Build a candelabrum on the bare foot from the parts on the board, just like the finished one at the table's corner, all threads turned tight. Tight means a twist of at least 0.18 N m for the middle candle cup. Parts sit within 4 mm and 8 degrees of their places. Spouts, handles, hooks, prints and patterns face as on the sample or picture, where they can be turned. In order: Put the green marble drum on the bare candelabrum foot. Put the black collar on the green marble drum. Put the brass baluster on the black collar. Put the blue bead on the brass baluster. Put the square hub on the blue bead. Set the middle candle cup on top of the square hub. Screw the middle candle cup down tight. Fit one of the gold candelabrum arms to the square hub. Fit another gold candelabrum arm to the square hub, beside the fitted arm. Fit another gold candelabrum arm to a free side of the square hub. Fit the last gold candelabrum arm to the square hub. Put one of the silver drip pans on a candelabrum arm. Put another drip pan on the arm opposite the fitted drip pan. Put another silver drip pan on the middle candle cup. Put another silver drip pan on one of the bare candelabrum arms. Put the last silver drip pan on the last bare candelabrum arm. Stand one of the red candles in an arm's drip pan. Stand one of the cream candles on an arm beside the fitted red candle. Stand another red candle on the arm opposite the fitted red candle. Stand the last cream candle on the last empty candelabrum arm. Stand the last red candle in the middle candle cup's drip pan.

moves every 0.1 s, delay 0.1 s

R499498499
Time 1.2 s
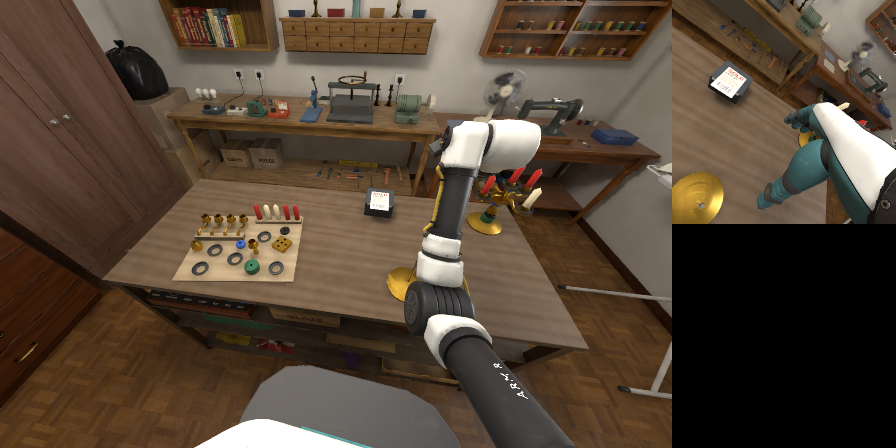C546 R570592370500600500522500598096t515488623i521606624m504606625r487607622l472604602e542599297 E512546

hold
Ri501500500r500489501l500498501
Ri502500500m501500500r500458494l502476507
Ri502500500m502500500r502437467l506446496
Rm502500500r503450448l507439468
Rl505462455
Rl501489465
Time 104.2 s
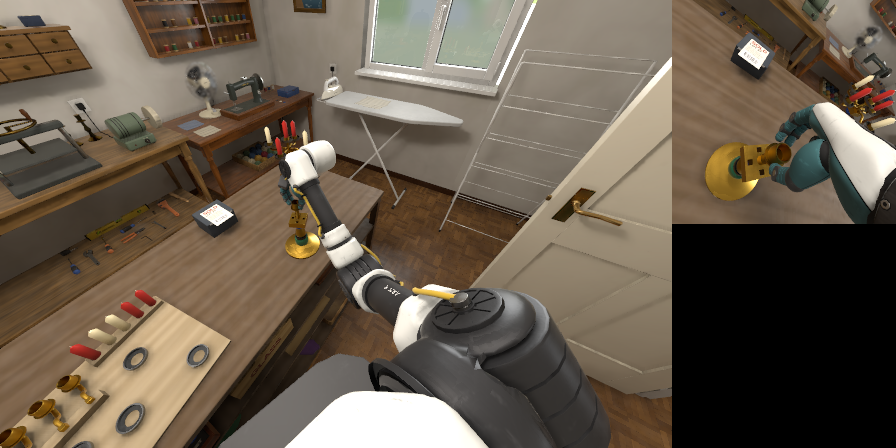C546 R463619393500600501412500548031t514524624i524569625m506570626r490542563l478539559e515609323 E463546

R500497499499442500500r500499501
R500497499499447501500r500499501
R500497498500452501500r500499501
R500498498500461501500r500499501
R500498498500477500500r500499501
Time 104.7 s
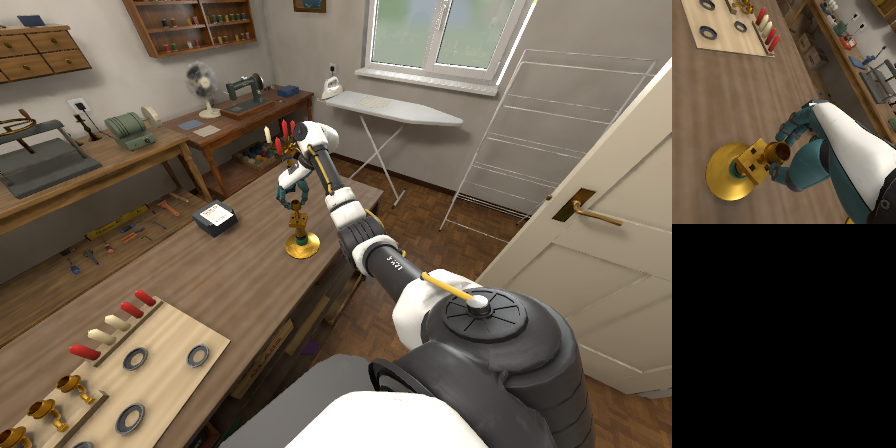C546 R464619393500600500408500460031t514524624i524569625m506570626r490541565l478539559e508590335 E463546

R500498498500491500500
Rr500500501
hold
hold
hold
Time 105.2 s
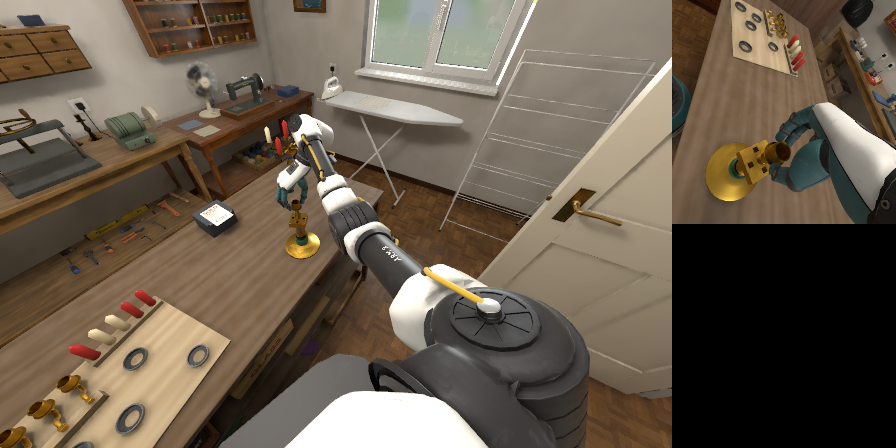C546 R464619393500600500415500448031t514524624i524569625m506570626r490540566l478539559e506587336 E463546

R500502498t501504500i500495500m501494499
R500505498500503500500
R500505498500517500500t500504500i500495500m500494500
R501503498500533499500t501507499i499497499m500497499r500500499
R501503498500546499500r500500498l501500499
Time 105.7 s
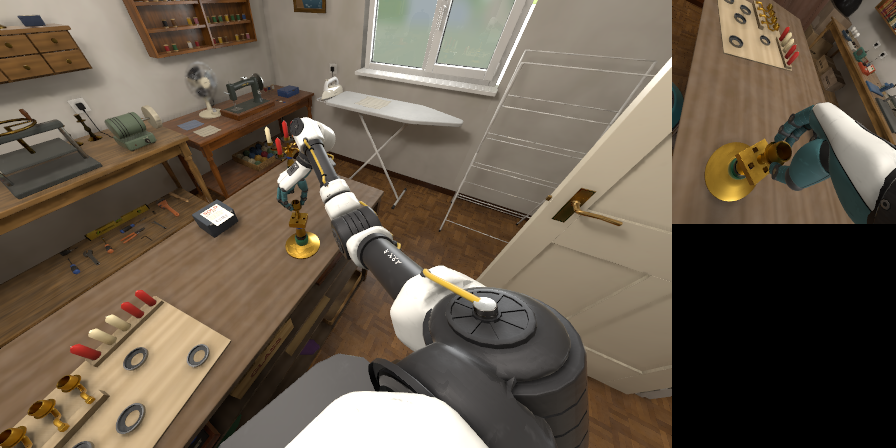C546 R464620394500600500406500467025t514526624i524565625m506565625r490540566l478539559e510594334 E463546

R501503498500553500500
R501503498500557500500t502508499i500496500m500496499r500500498l500500498
R500503498500558500500
R499503497500559500500
R499503497500559500500i499495499m499494499
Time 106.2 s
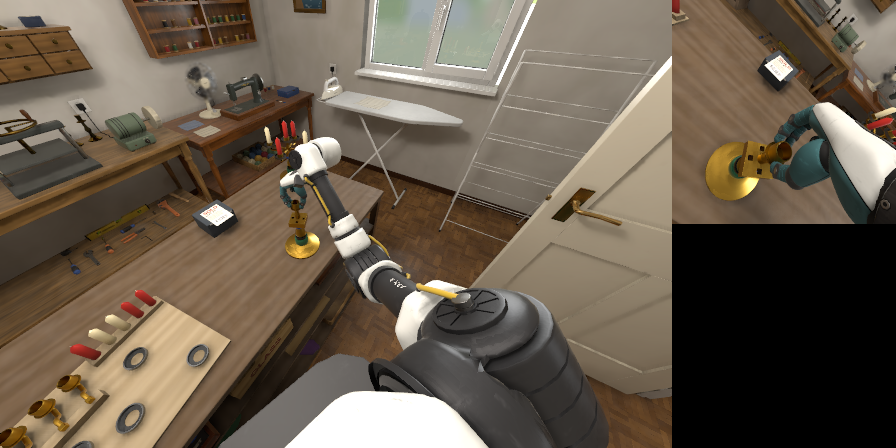C546 R463620394500600500418500557024t513527625i524565626m507566625r490540563l478539557e513612320 E463546

R499503498499560500500
R499503498499559500500t503509498
R499503497499559499500
R499503497500559499500
R498504498500558499500
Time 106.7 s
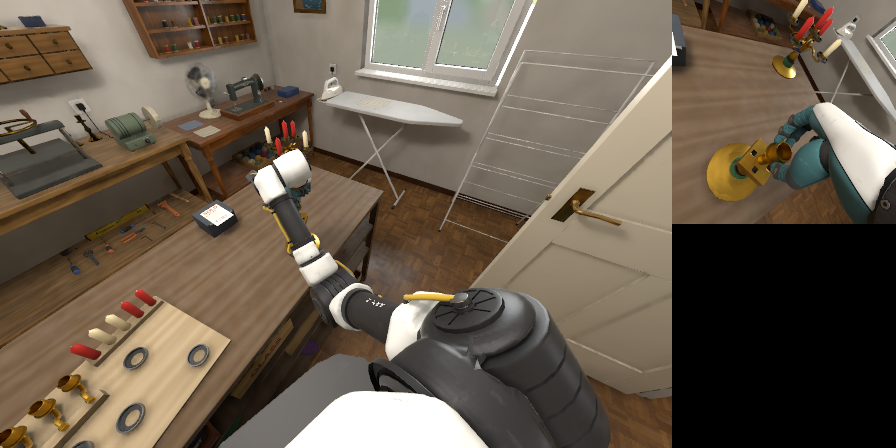C546 R464620394499600500505500600023t513527624i524564626m506565626r490540563l478539557e493613309 E463546

R498504498499559499500t504509498r500501499
R498503498499559499500
R497503498499558500500
R497503498500548500500l501501500
R498503498500528500500
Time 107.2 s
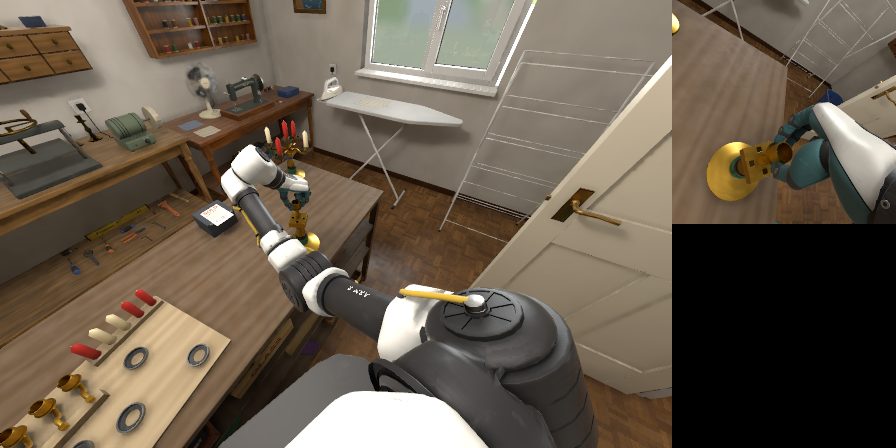C546 R464620394500600500584500554023t513527624i524564626m506565626r490541563l479539557e481598315 E463546

hold
R498503499
hold
R498502499499497500500t503506499i499497499m500496498
R497500499499480500500t501502500i500499500m500498500
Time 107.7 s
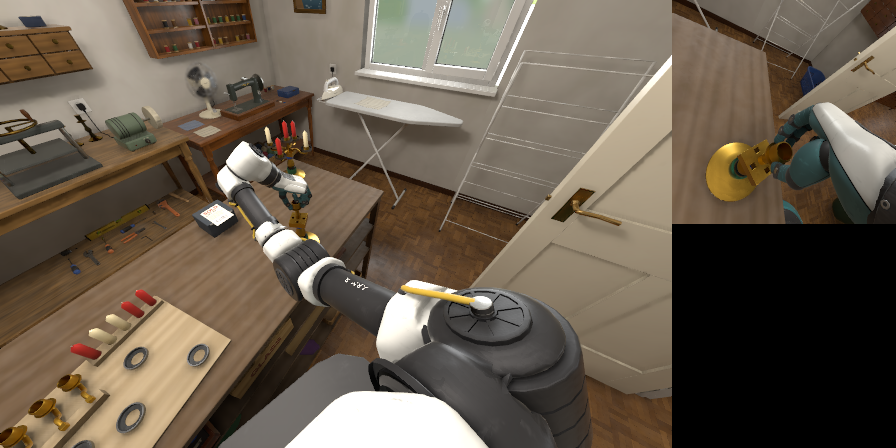C546 R464620394500600500588500547023t513527624i524564626m506565626r490541563l479540557e480596316 E463546

R497497499500459501500t500499500i500501500m500501500
R498496499500445501500t500497500i500503500m500503500
R499497498500441501500t500496500i500504500m500503500
R500497498501440500500t500498500i500503500
R501497498501442500500t501499500i500502500r500500501l500500501
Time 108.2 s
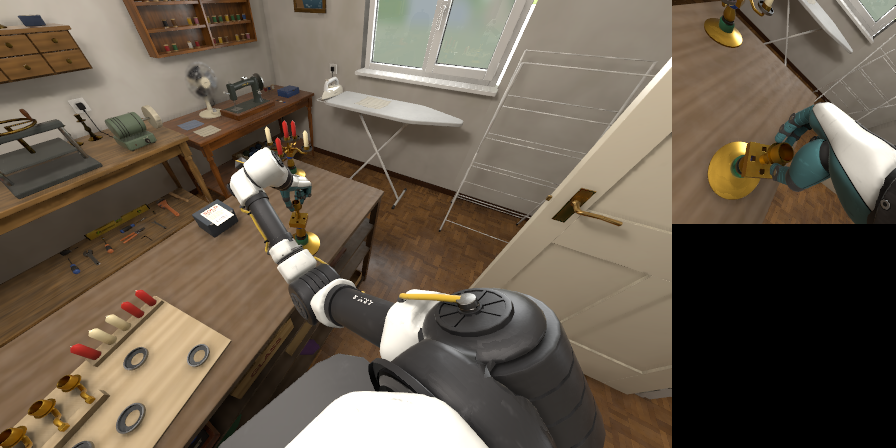C546 R464619393500600499523501597030t513524624i524568626m505569626r490541563l479540557e490610308 E463546

R501497499501442500500t501500500m501501500r500500502l500500502
R501498499500442501500t502500500m501500499
R500498499500441501500r500500502
R500498498500441500500r500499501l500499501
R500498498500442500500t500501500r500499501
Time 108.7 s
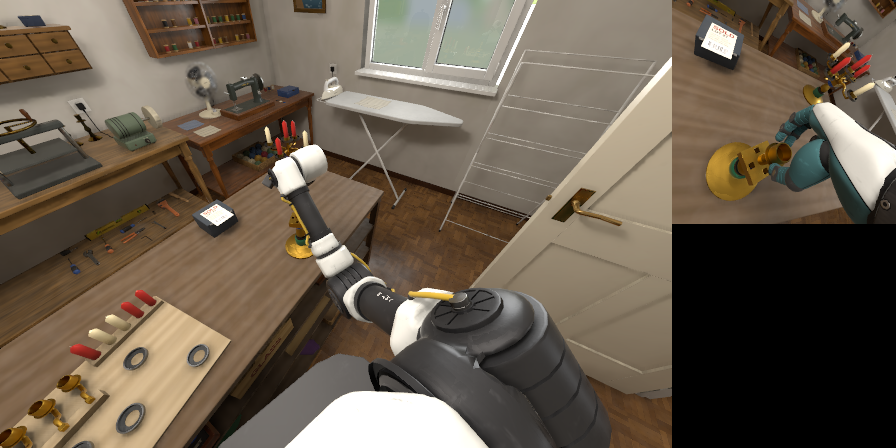C546 R464619393501600500430501571031t515524624i524569626m506569625r490541565l479540559e509613317 E463546

R500498499500442501500
R500498499499442501500
R500497499499443501500
R500497499499447501500
R500497499500452501500
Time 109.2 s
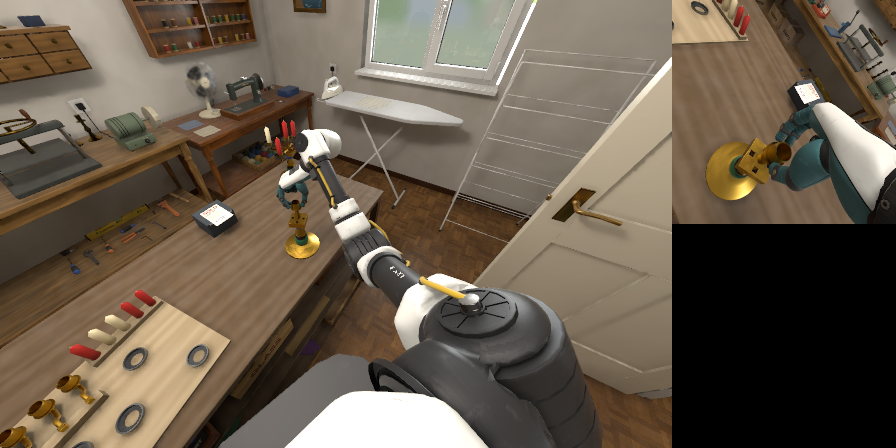C546 R463619393500600500402500482030t515525624i524569626m506569625r490540566l479539560e513598331 E463546

R500497498500461500500
R500497497500477500500
R500498497500491500500
R501499498
hold
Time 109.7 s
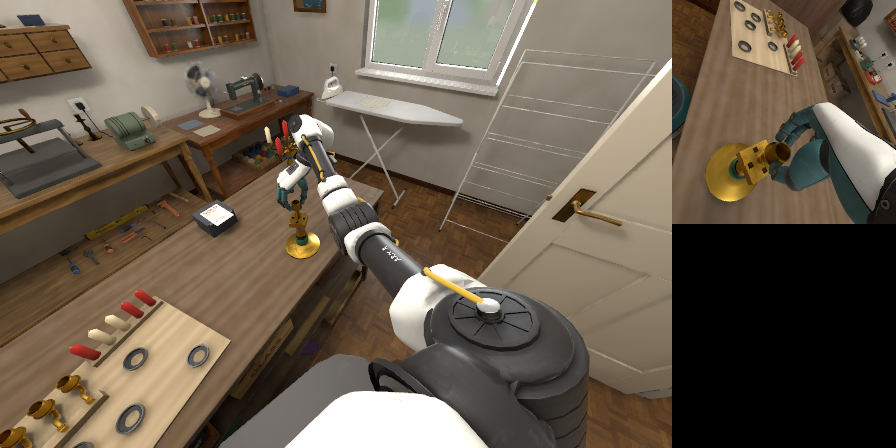C546 R464619393500600499415499448030t515525624i524569626m506569625r490540566l479539560e506587336 E463546

Rt500502500i500497500m500498500
R500501498t500505500i500494500m500495500
R499504498i500494500
R500505498500512500500t500505500m500495500
R500504498500529499500t501512497i499494498m500496498l500500499
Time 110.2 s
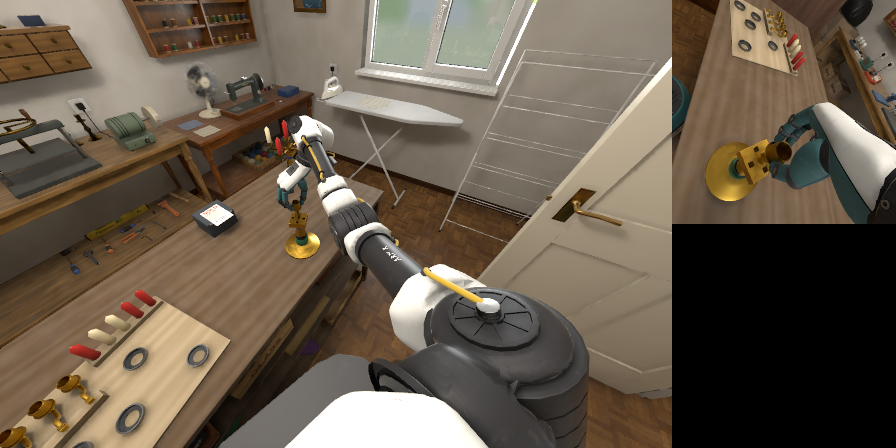C546 R464620393500600500412499452024t515526625i524564626m506565625r490540566l479539560e507589336 E463546

R501504498500543499500t503528490i498488496m499489495r500500497l500500498
R501504499500551500500t506539482i497482493m499483492l501500497
R500504499500556500500t506537483i497484494r500500497l501501497
R500504498500558499500t506537483i497482493m499481491r500500497
R499504498500559499500t506535485i497483494r500500497l501501498
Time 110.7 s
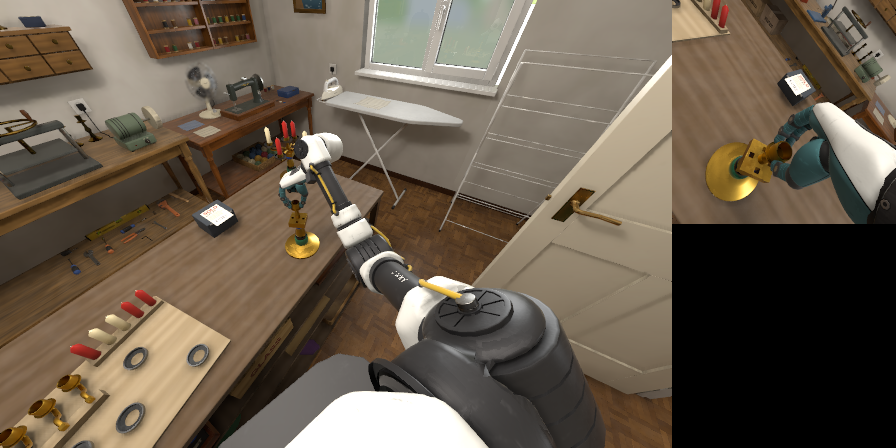C546 R463620394499600500406499534021t514529624i523563625m506566625r490540562l479540556e515608324 E463546

R499504498500559499500t506533486m499482492r500500497l500500498
R499504499499560499500t506531488i498485495m500484493r500500497l500500498
R499504499499559499500t505528490i499487496m500485494l500500498
R498504499499560499500t505526490i499488496m500486494r499501498l500501498
R498504498499559499500t505524492i498489497m499487495l500501498
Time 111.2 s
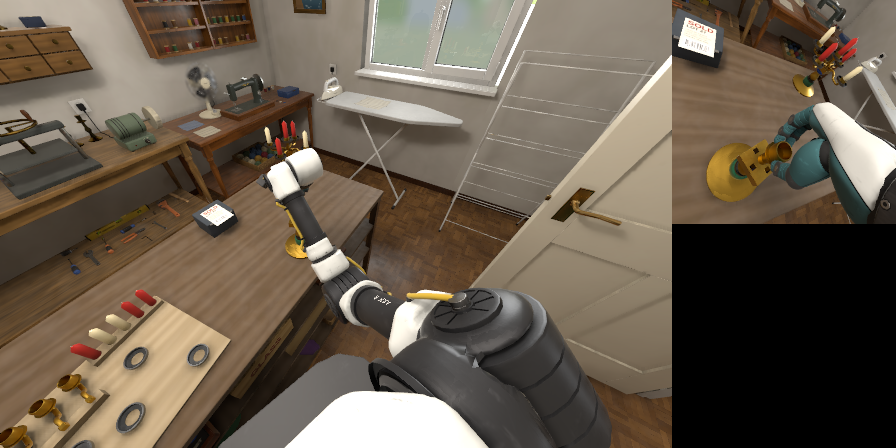C546 R464620394499600500479499598021t514529624i524563625m506566625r490540558l479540553e499615310 E463546

R498504499499559499500t505523492i498490497m499488495r500501499
R498504499499559499500r500501499l500501499
R498504499499559499500
R498504499498559499500t506525492i499489497m500487495r500501499
R498504499498554500500t506527490i499488496m500486494r500501499
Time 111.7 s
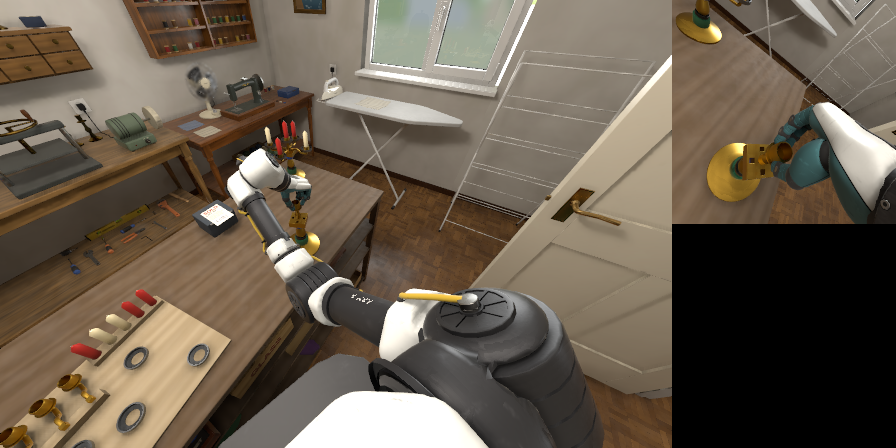C546 R464620394500600501571500571021t513528624i523563625m506566625r490542556l478542551e483603312 E463546

R498504499499535500500i498488496m500485494
Rr499501499
hold
hold
R498500499499479501500t505519495i499492498m499490496
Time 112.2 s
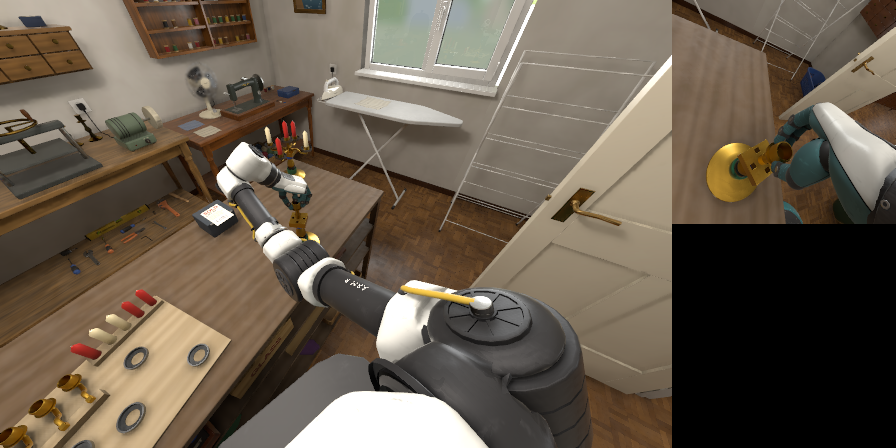C546 R464620394500600501589499546021t513528624i524563625m506566625r490543556l478542551e480596316 E463546

R498497499499457501500t501506499i500498499m500497499
R498496499499444501500t500499500i500501500m500501500
R499496499500442500500t500496500i500503500m500503500
R499497499500442500500t500496500i500504500m500504500
R501498498501442500500i500503500m500502500
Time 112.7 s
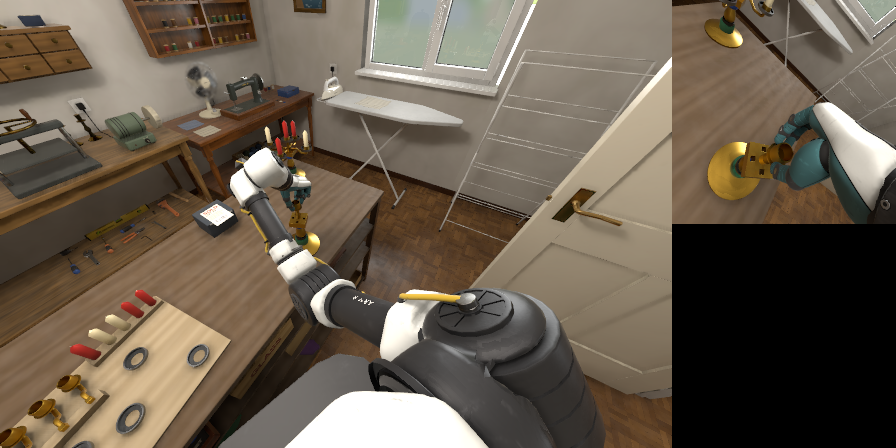C546 R464619393500600499523501597028t513525624i524566625m506569626r489543556l478542551e490610308 E463546

R501498498501441501500t500499500i500503500r501498502l500499502
R501498498500442501500t501500500r500499503l501498503
R501497499500442500500t502500500r500500505l501498505
R500498499500442500500r500499506
R500498499500441501500r500499503
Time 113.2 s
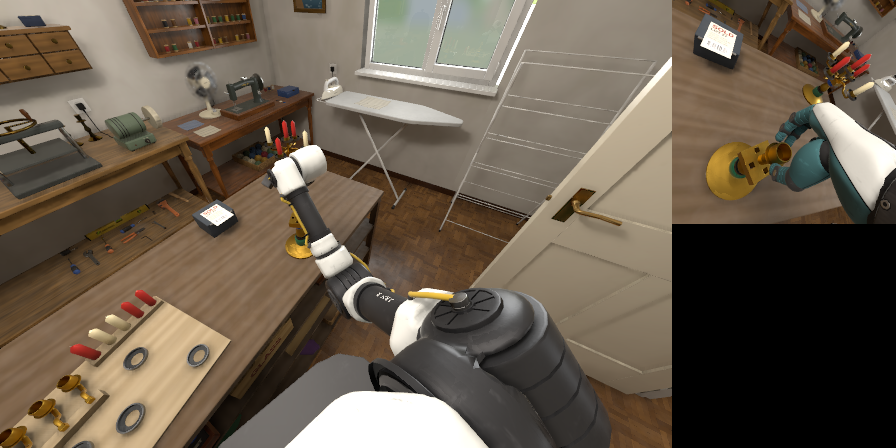C546 R464619393501600500431501572031t515524624i524569625m506570626r490541561l479540556e509613317 E463546

R500498498499441501500r500500502l500500502
R501498498499442501500r500500502
R500497499499442501500r500499503l500500502
R500497499500447501500r500500502
R499497499500453501500r500500502l500500501
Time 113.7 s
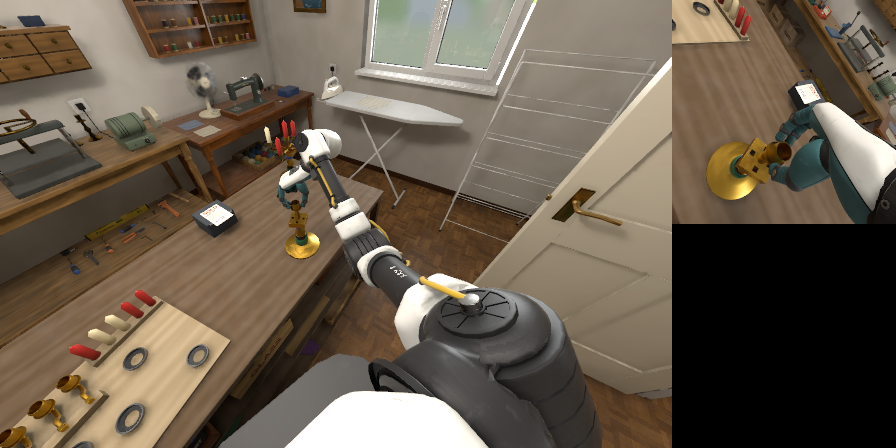C546 R464619393500600500402500482031t515524624i524569625m506570626r490540565l478539558e513598331 E463546

R500498498500461500500l501500501
R500497498500476500500
hold
hold
hold
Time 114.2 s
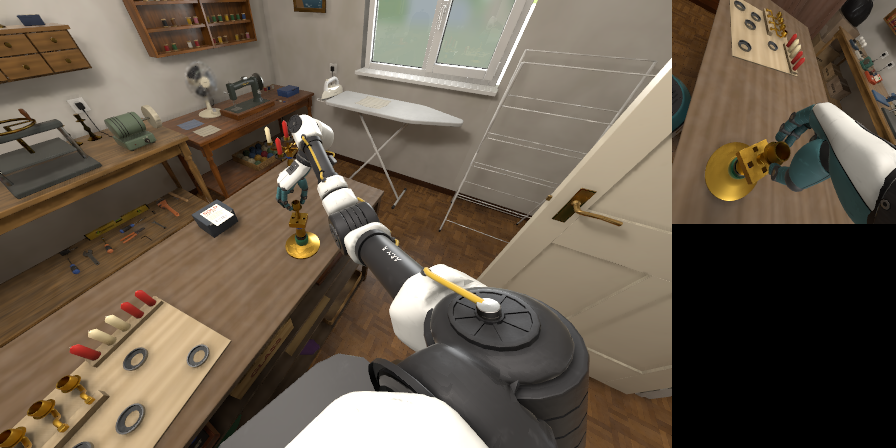C546 R464619393500600500415500448031t515524624i524569625m506570626r490540566l479539559e507588336 E463546

R500498498500500500500
R500500498t500505500i500495500m500494500
R499503498
R500506498500505500500t500505500i500495500m500494500
R500504498500521499500t500503499i500499500m500498499
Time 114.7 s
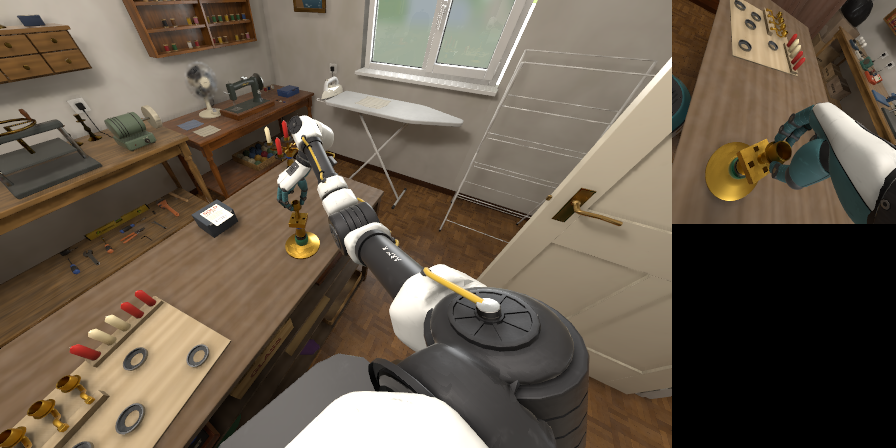C546 R464620393499600500414499450024t515526625i524565625m506565626r490540566l479539559e507588336 E463546

R501504498500536499500t502521494i498492498m500491496r500500498l500500499
R501504498500547500500t505535485i497485494m499484492r500500497l500500497
R501504498500554500500t506542480i497481492m499480490
R500504498500557500500i498483493r500500497l501500497
R499504498500558499500i498481493m500478490r500500497
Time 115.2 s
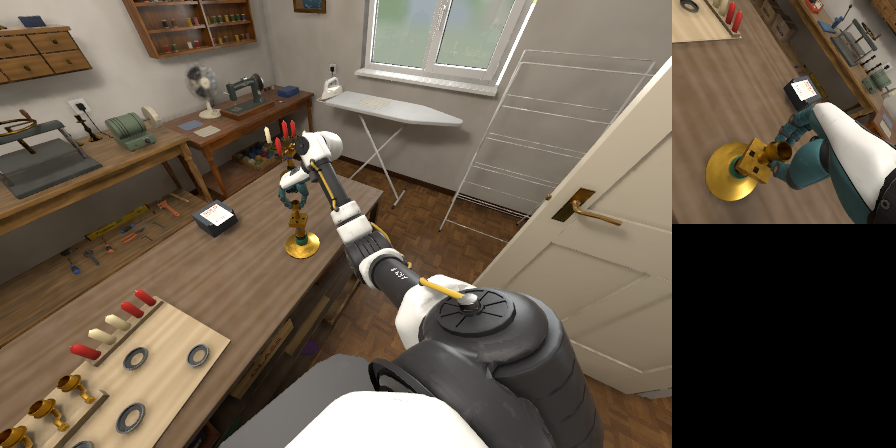C546 R463620394499600500403499525021t513529624i523564625m506565625r490540563l479539556e516607326 E463546

R499504497499559499500t507538482m500479490l501501498
R498504497499559499500t507536484i497483494m499480490r500500497l500500498
R498504497499559499500t507532487i496486495m498482492l500500498
R498504497499558499500t507528489i497489496m498485493r500501497l500500498
R498504498499559499500t507524491i498490497m498486494l500501498
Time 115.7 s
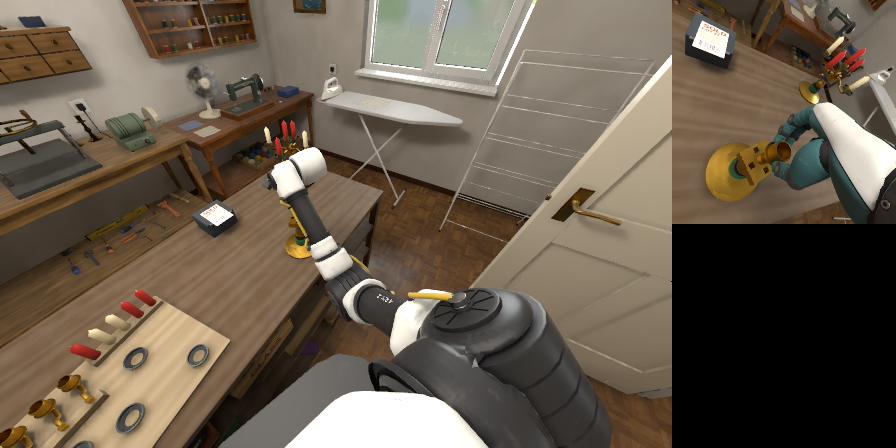C546 R464620394499600501469499595021t513529624i524563625m507566626r490540559l479540553e501615311 E463546

R497504498499559499500t507522493i498491498m499487495r500501498
R497504498499559499500l500501499
R497504499499559500500t507526491i498490497m500486494r499501499l500501499
R497504499499559500500
R497504499499558500500i498490497
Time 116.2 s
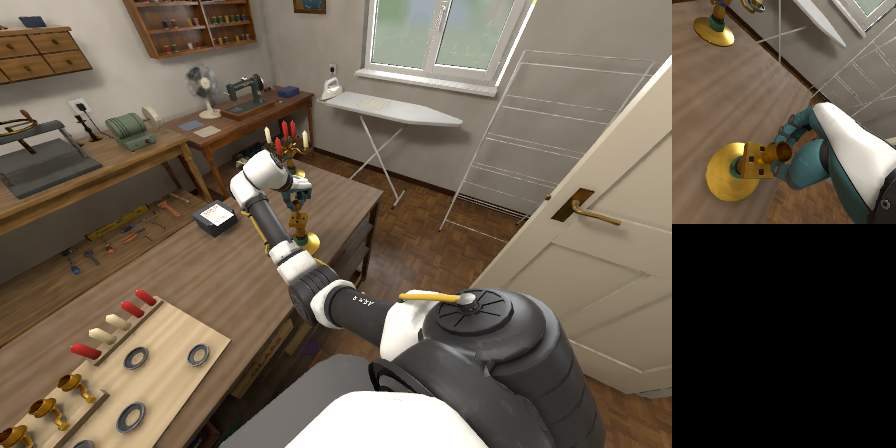C546 R464620394500600501564500577021t514528624i524563625m506565625r490542557l478542551e484605311 E463546

R497503499499545500500t507528490i498489497m500485494r500501499
R497503500499524500500t507529489i498488496m500484493
R498503500r500501499
hold
hold
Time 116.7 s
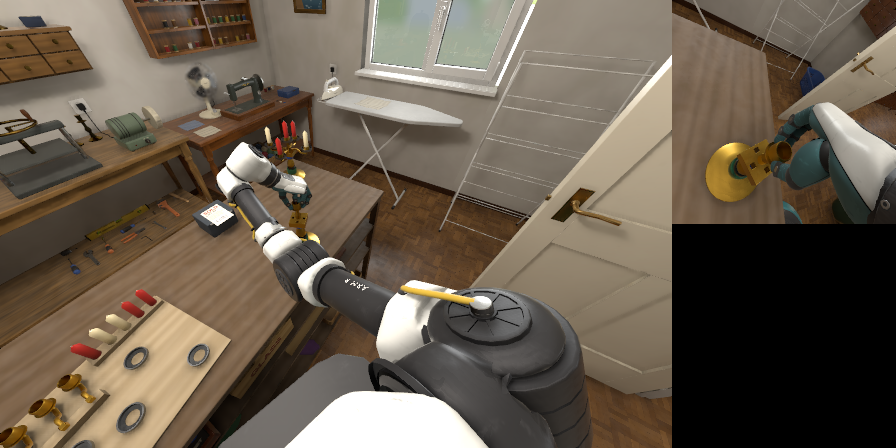C546 R464620394501600501589499546021t514528624i524563625m506566626r490543556l478542551e480596316 E463546

R497500500499478501500t505520494i498492498m499489496
R497497500499455501500t501506499i500498500m500497499
R498496500500442501500t500499500i500501500m500501500
R498497499500441501500t500496500i501503500m501503500
R499498499500441500500t500496500i500504500m500504500
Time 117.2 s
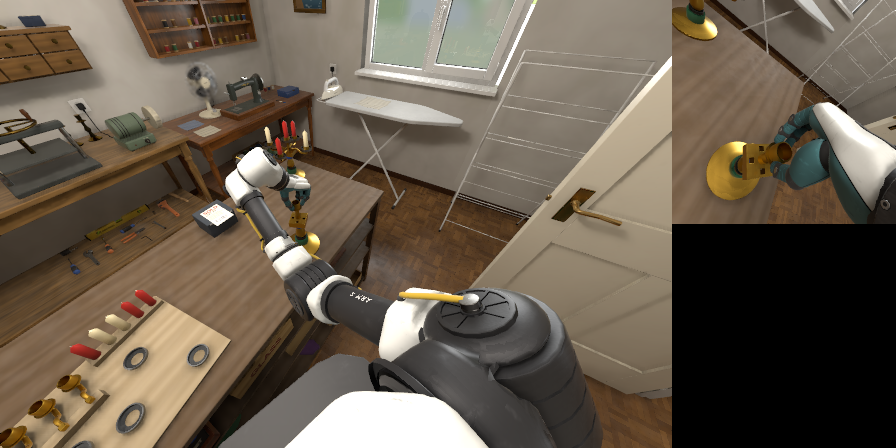C546 R464619393500600499540501592025t514526624i524565625m506567626r490543556l478542551e487608309 E463546

R500498498501442500500m500503500
R501497498501442501500r500499501l500499501
R501497498500441501500t501500500r500499502
R501497499500441500500i500501500r500498506l501498505
R501498499500442500500m500499499r500499504l501499504
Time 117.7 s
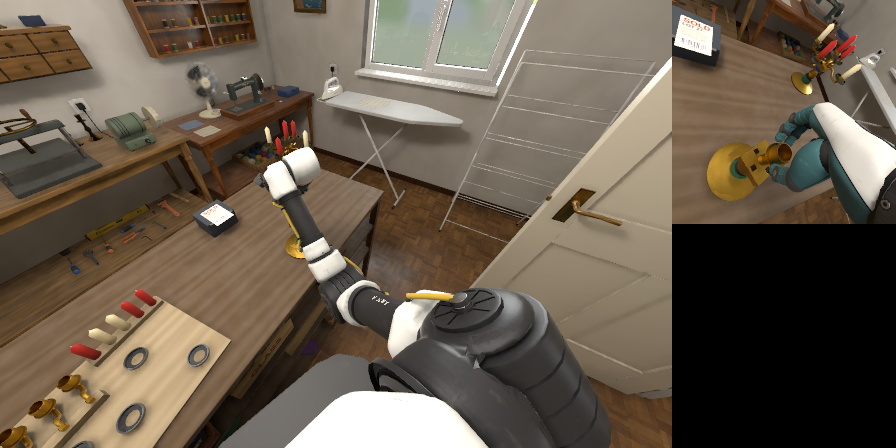C546 R464619393501600500444501583031t514524624i524568625m506570626r490541559l478540553e506614314 E463546

R500498499500442501500l501498504
R500498499499441501500r500498503l500500504
R500498498499442501500r500498503l500500504
R500497499499442501500r500499503
R500498499500447501500
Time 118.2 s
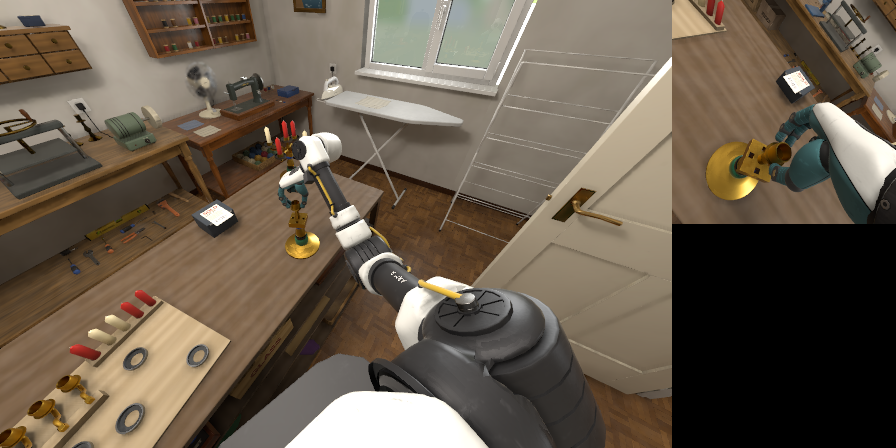C546 R463619393501600500400501498030t514524624i524569625m506569625r490539564l478539559e514602329 E463546

R500497499500453501500r500501501
R500498497500463500500r500501501
R500497497500478500500r500501501
hold
hold
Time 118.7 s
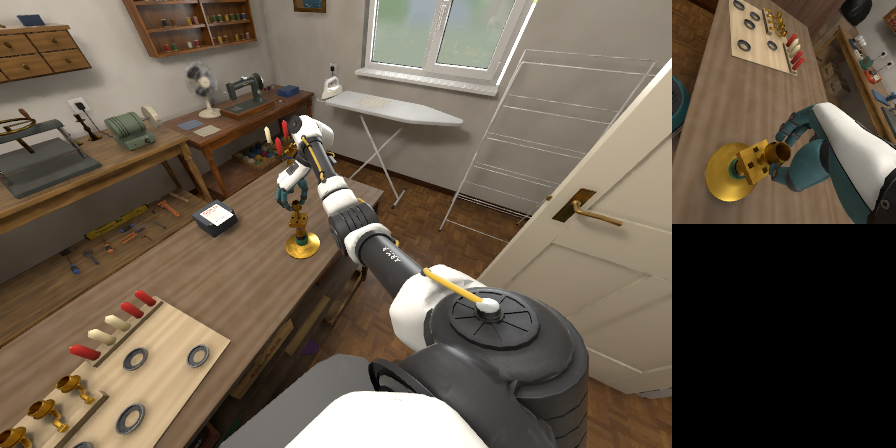C546 R464619393500600500415500448030t514524624i524569625m506569625r490540566l478539560e507588336 E463546

hold
hold
hold
R499502499t501505500i500495500m501496500
R500505499500503500500
R500505498500517500500i500495500m500496500
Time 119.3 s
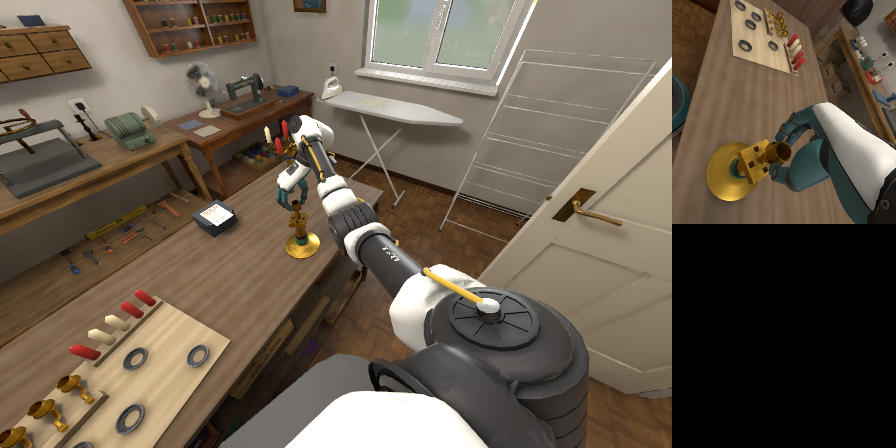C546 R464620393500600500414500448027t515526624i524567626m506567625r490540566l478539560e506588336 E463546

R501503498500533500500t500501500i499499500m499500500
R501503498500545499500t501508498i499496499m500498499r500500499l500500499
R501503498500552500500m500498499
R500503498500557500500r500500498l501500498
R500503497500559500500t502507499
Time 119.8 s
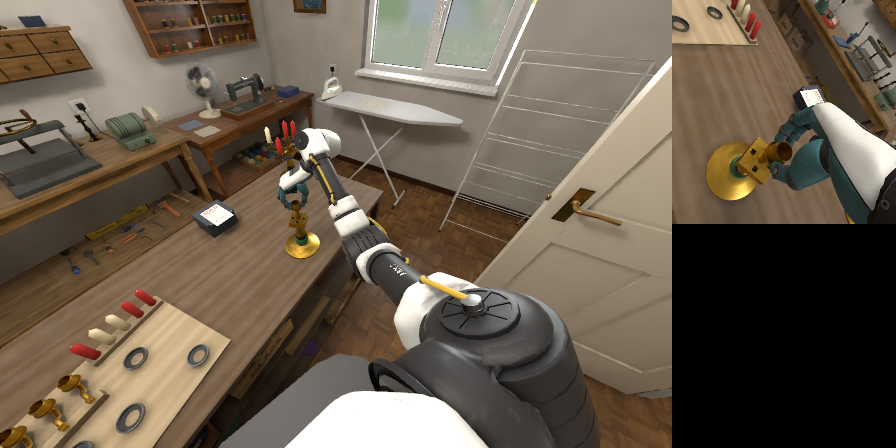C546 R464620394500600500401500511025t514527624i524566626m506566625r490540565l478539559e516606326 E463546

R499503497499559500500
R499503498500559500500
R499503498500559500500
R499503498500559499500t504507498
R499503498499559499500
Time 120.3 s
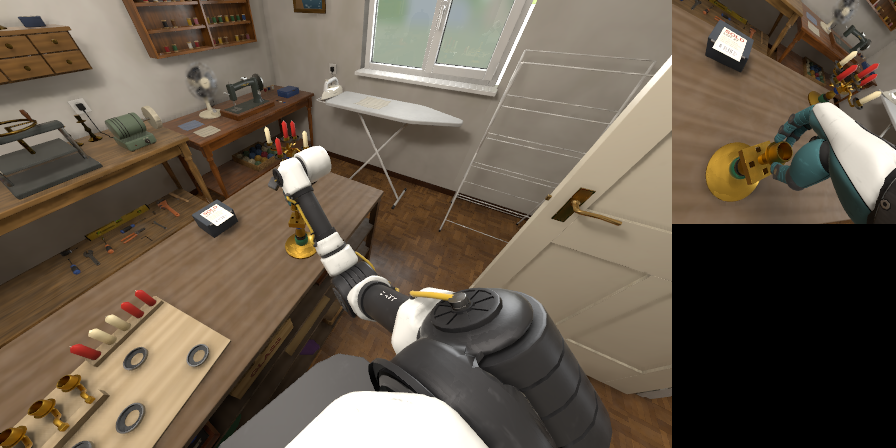C546 R464620394499600500456499590025t513526624i524566625m506566625r490540564l479539558e501615311 E463546

R498503498499559499500
R498503498500559499500
R498503498500559499500t504508499i499496499m500497499
R498503498500559499500
R497503499499559500500
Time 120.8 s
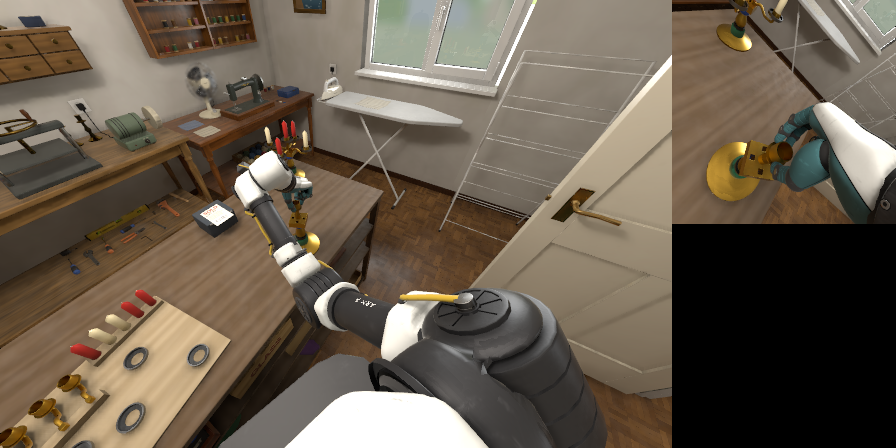C546 R464620394500600500552500585024t514527624i524566625m506566625r490540564l479539558e485605310 E463546

R498502499500549500500
R498502499500528499500
hold
hold
Rt505506499m500495499r500501499
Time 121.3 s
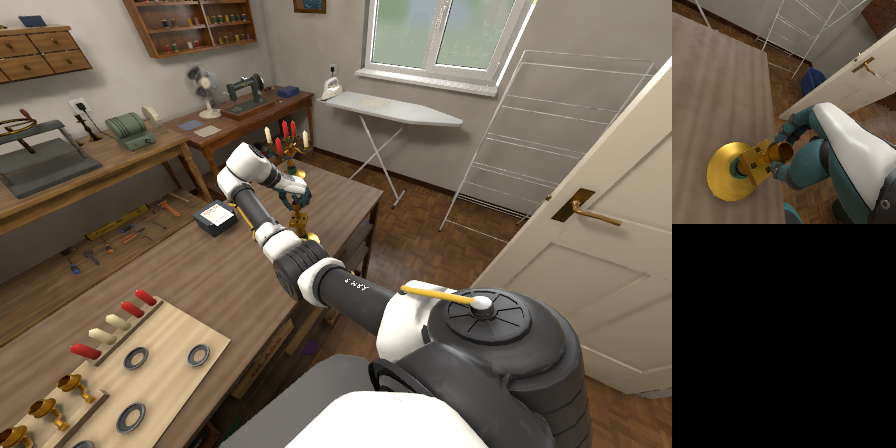C546 R464620394501600500589499546024t514527624i524566625m506567625r490540564l479539558e480595316 E463546

R499502499500498501500t504505499m500496499
R498500499499480501500t501502500i500499500m500499500r499500500
R498497499499459501500t499499500i500501500m500501500r500499501
R499496499500445500500t499498500i500502500m500502500
R500497498501441500500i500502500
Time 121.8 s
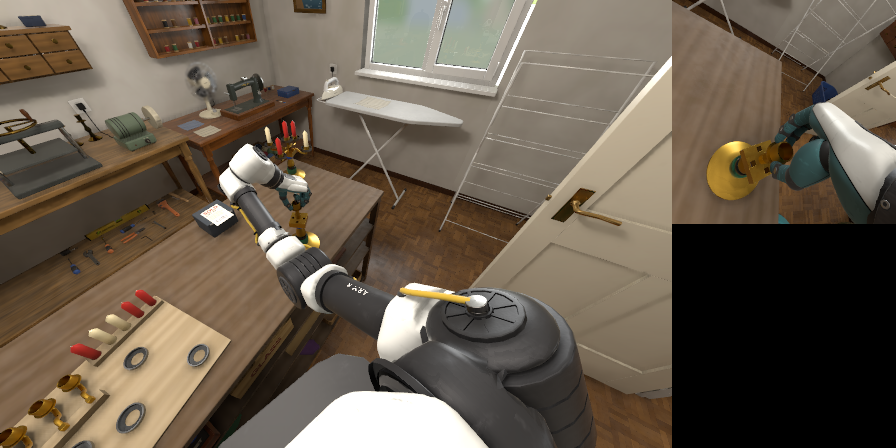C546 R464620393500600499568501574026t514527624i524566625m506568625r490540564l479539557e484605310 E463546

R501498498501441500500
R501497498501441500500i500502500l500500501
R501497498500441500500t501500500r500500501
R500498498500442501500l500500501
R500498499500442501500t501499500r500500501l500500501
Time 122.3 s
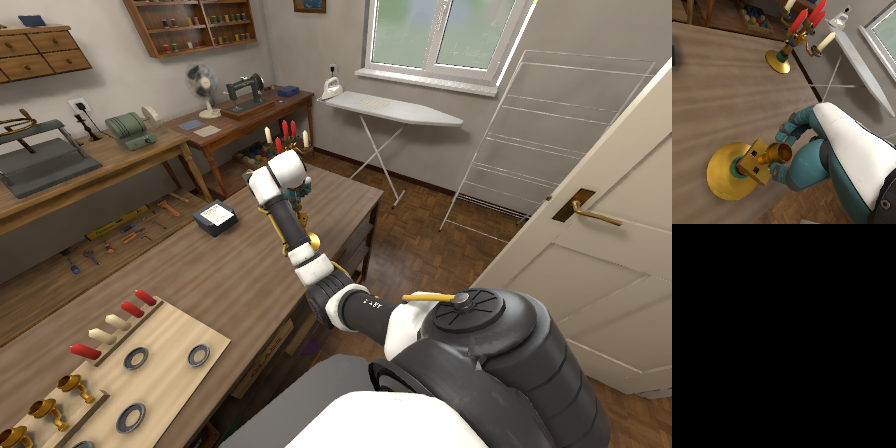C546 R464619393501600500473501596029t514525624i524569625m506569625r490540564l479539558e501615311 E463546

R500498499500441501500
R500498499500441500500r500500501
R500498499500442500500
R500498499499442501500
R500497499499443501500
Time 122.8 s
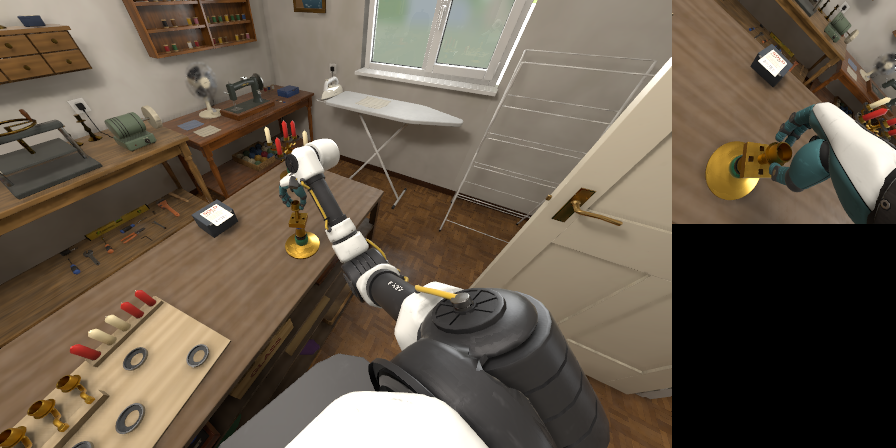C546 R463620393501600501404501529030t514524624i524569625m506569625r490540566l479539559e515606326 E463546

R500497498499447501500
R500497498500452501500
R500498498500460500500
R500498498500476500500
hold
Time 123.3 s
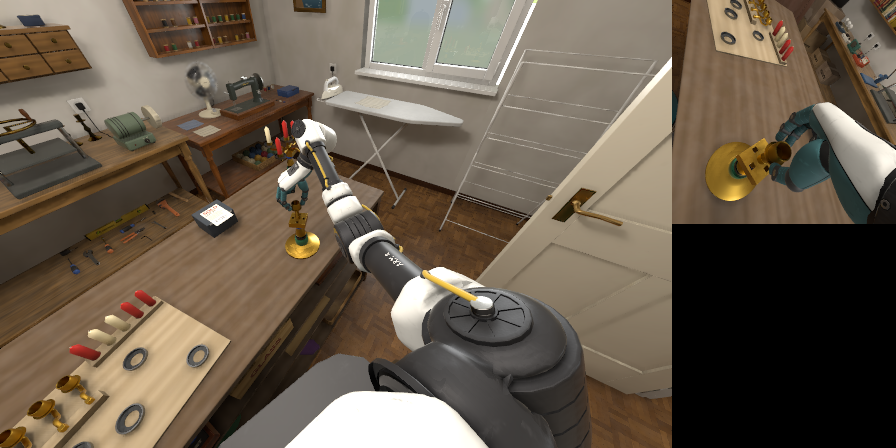C546 R464620393500600500413500451030t514524624i524569625m506569625r490540566l479539559e506588335 E463546

R501498498
hold
hold
hold
R499502498t501504500i500495500m500495500
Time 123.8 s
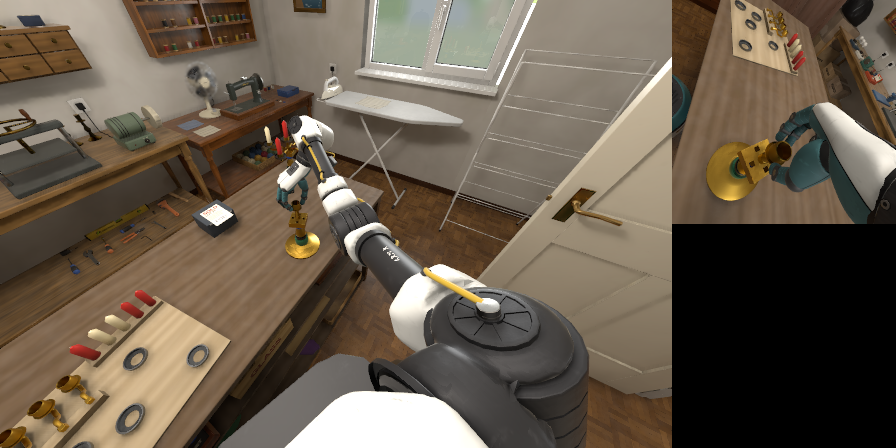C546 R464619393500600500415500448030t514524624i524569625m506569625r490540566l479539559e506588336 E463546

R499505498500503500500
R500505498500517500500i500495500m500495500
R501503498500533500500t501507499i499497499m500498499
R502504498500545500500r500501499l500500499
R501504498500553500500r500501498
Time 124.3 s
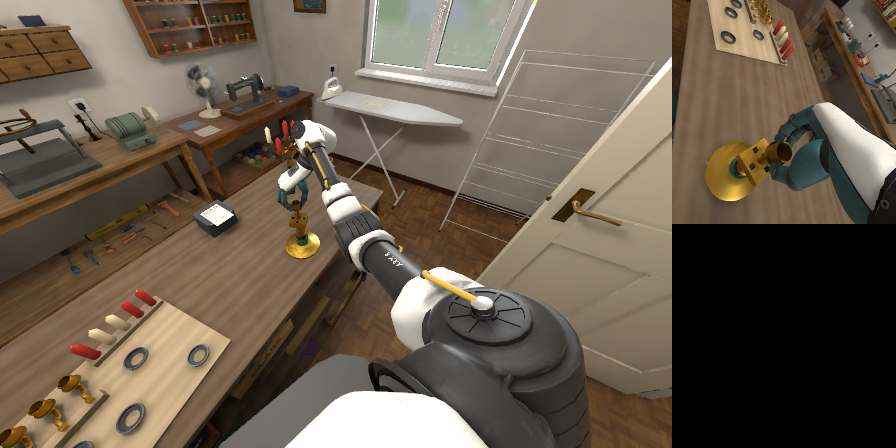C546 R464620394500600500403500475025t514526624i524566625m506565625r490540566l479539559e513599331 E463546

R500503498499557500500l500500498
R499503498499559500500
R499503498500559500500
R499503498500559500500
R499503498500559500500
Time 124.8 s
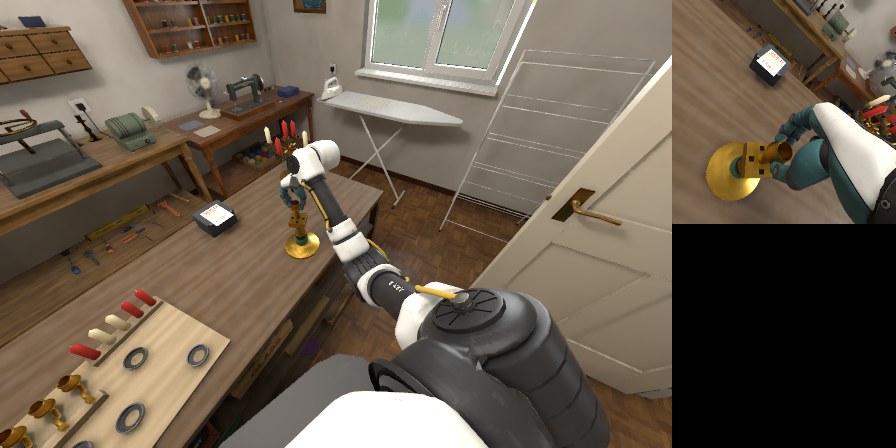C546 R463620394500600500424500565025t514526624i523566625m506566625r490541564l478539557e510614317 E463546

R499503498499559499500
R499504498499559499500
R498503498500559499500
R498503498500559499500
R498503498500559499500
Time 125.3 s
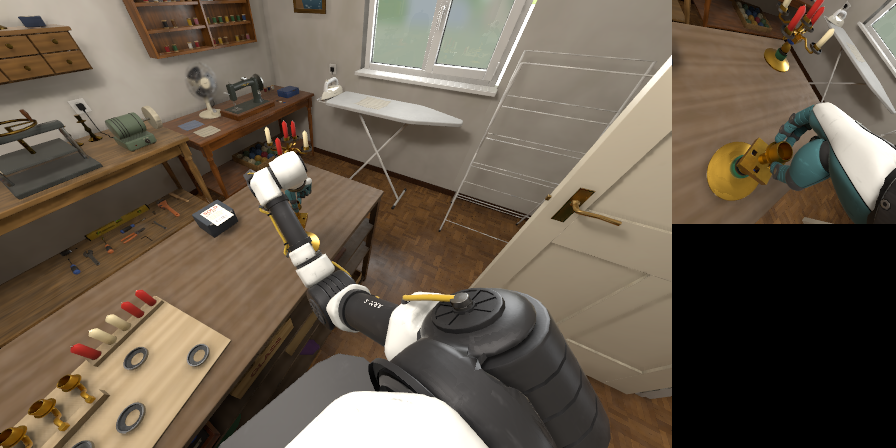C546 R464620394499600500514500599025t513527624i523566625m506566625r490541564l478539557e490611308 E463546

R498503499500559499500
R498503499500559499500
R498503499500549500500
R498503499500528500500
R499503499
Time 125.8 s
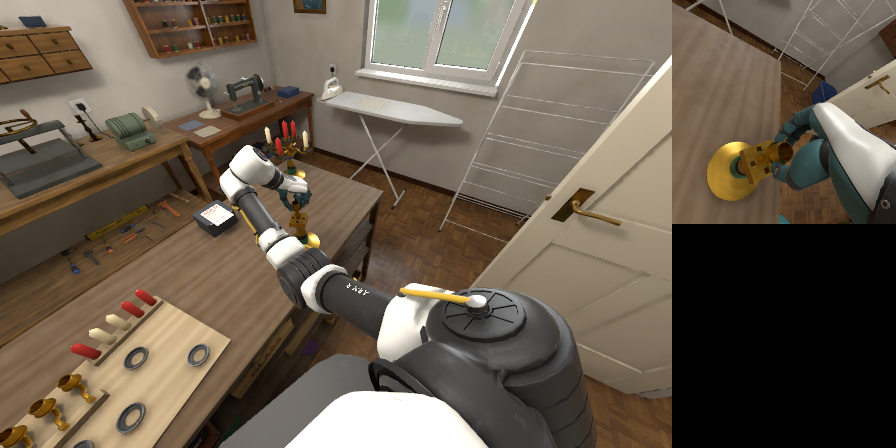C546 R464620394500600500587500549025t512527624i523566625m506567625r490541564l478539557e480596316 E463546

R499503498500502500500
hold
hold
R498500499499477500500t502504499r500500499
R498497499499455500500t501502500i500499500m500499500r500500499
